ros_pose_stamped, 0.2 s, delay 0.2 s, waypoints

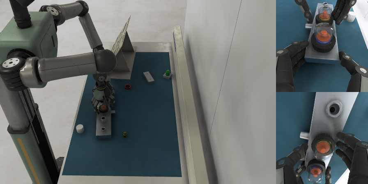R 344 56 963, 0 -1 -100, -91 -41 1, 67, tips 0 -43 145, 23 42 147, 0 41 147, -23 41 147. L 329 172 935, 11 -86 -50, -99 -12 -1, 76, tips 0 48 145, 23 -38 147, 0 -46 147, -23 -46 147. Base. Camera 583 -1103 2095, -3 75 -66, 100 2 -1
right_pose: {position: {x: 0.3443, y: 0.0563, z: 0.9630}, orientation: {x: 0.839, y: -0.543, z: 0.001, w: 0.004}}
right_gripper: {position: 0.0667}
right_thumb: {thumb_x: 0.0000, thumb_y: -0.0430, thumb_z: 0.1449}
right_index: {index_x: 0.0230, index_y: 0.0416, index_z: 0.1470}
right_middle: {middle_x: 0.0000, middle_y: 0.0414, middle_z: 0.1468}
right_ring: {ring_x: -0.0230, ring_y: 0.0407, ring_z: 0.1466}
left_pose: {position: {x: 0.3295, y: 0.1717, z: 0.9355}, orientation: {x: 0.648, y: -0.577, z: 0.374, w: 0.328}}
left_gripper: {position: 0.0760}
left_thumb: {thumb_x: 0.0000, thumb_y: 0.0478, thumb_z: 0.1452}
left_index: {index_x: 0.0230, index_y: -0.0383, index_z: 0.1466}
left_middle: {middle_x: 0.0000, middle_y: -0.0459, middle_z: 0.1468}
left_ring: {ring_x: -0.0230, ring_y: -0.0460, ring_z: 0.1466}
base: {forward: 0.0000, left: 0.0000, turn_left: 0.000}

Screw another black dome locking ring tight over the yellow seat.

right_pose: {position: {x: 0.3425, y: 0.0568, z: 0.9610}, orientation: {x: 0.993, y: -0.121, z: -0.001, w: 0.003}}
right_thumb: {thumb_x: 0.0000, thumb_y: -0.0431, thumb_z: 0.1450}
right_index: {index_x: 0.0230, index_y: 0.0406, index_z: 0.1461}
right_middle: {middle_x: 0.0000, middle_y: 0.0411, middle_z: 0.1468}
right_ring: {ring_x: -0.0230, ring_y: 0.0411, ring_z: 0.1466}
left_pose: {position: {x: 0.3281, y: 0.1714, z: 0.9352}, orientation: {x: 0.646, y: -0.578, z: 0.375, w: 0.327}}
left_gripper: {position: 0.0605}
left_thumb: {thumb_x: 0.0000, thumb_y: 0.0418, thumb_z: 0.1452}
left_index: {index_x: 0.0230, index_y: -0.0384, index_z: 0.1467}
left_middle: {middle_x: 0.0000, middle_y: -0.0388, middle_z: 0.1467}
left_ring: {ring_x: -0.0230, ring_y: -0.0389, ring_z: 0.1465}
base: {forward: 0.0004, left: -0.0002, turn_left: 0.000}
